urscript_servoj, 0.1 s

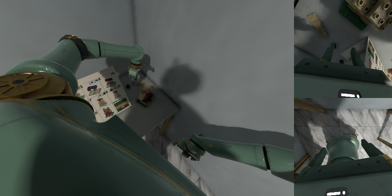R joints 78 8 -136 94 -133 53 -90, 322 -70 709, 0 0 -100, 0 -100 0, 110. L joints 78 63 -93 85 110 -97 -12, 445 447 884, -15 11 -98, -90 -42 9, 51. Torso joints 363. Base. Head 40 54. Camera 113 47 1389, 44 37 -81, 64 -77 0
servoj([1.3624, 0.1470, -2.3727, 1.6330, -2.3151, 0.9324, -1.5658]) # right
rq_move(0) # right
servoj([1.3554, 1.0946, -1.6219, 1.4792, 1.9270, -1.6911, -0.2050]) # left
rq_move(137) # left
set_torso([0.363])
set_base([0.000, 0.000, 0.0000])
set_head([0.6993, 0.9510])

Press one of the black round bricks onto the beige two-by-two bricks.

servoj([1.3355, 1.0712, -1.6383, 1.3932, 1.9155, -1.6822, -0.1123]) # left
set_base([0.000, 0.000, -0.0002])
set_head([0.6981, 0.9513])
